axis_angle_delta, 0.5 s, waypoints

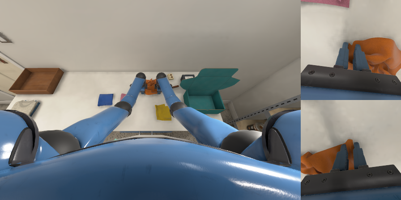R 604 -83 13, 3 0 -100, -100 1 -3, 17. L 603 73 13, 2 0 -100, 100 0 2, 16. Base. Head 0 63. Camera 92 0 842, 46 0 -89, 0 -100 0

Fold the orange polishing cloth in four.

right position: 0.5 0.0 -0.3; rotation: 0.01 1.00 0.00 0.4; gripper: 0.9
left position: 0.6 0.0 -0.2; gripper: 0.9
base: 0.0 0.0 0.0
